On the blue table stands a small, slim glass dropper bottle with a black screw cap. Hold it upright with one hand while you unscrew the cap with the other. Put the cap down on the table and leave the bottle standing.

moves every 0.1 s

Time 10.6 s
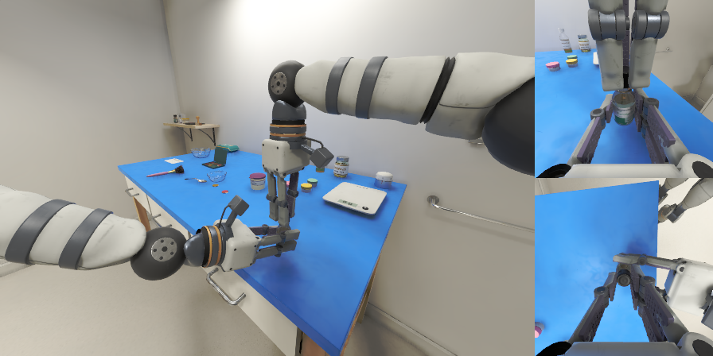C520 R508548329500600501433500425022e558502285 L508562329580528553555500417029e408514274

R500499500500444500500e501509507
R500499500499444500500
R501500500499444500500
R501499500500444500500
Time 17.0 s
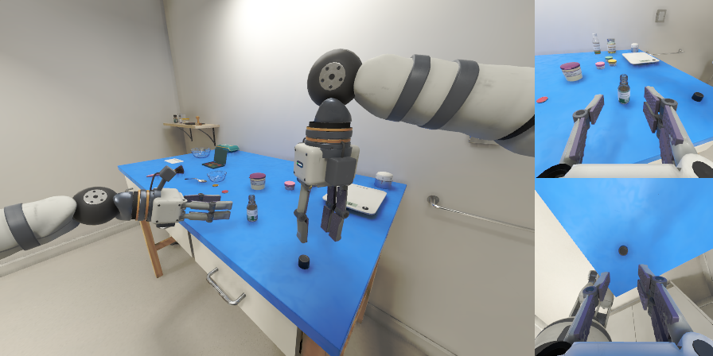C520 R521548315500600500595500530045e579507283 L468556351580528554556500417063e387540263

hold
hold
hold
hold
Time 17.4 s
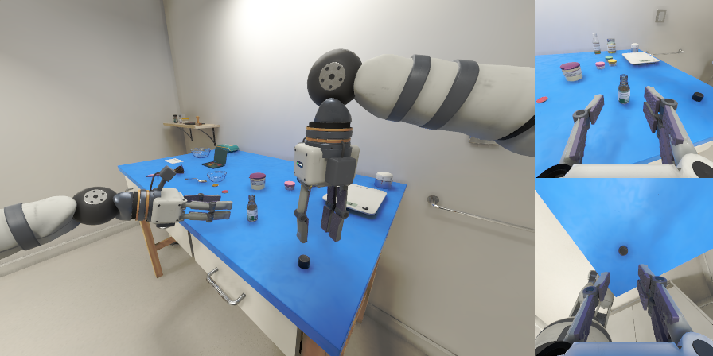C520 R521548315500600500595500530045e579507283 L468556351580528554556500417063e387540263

done
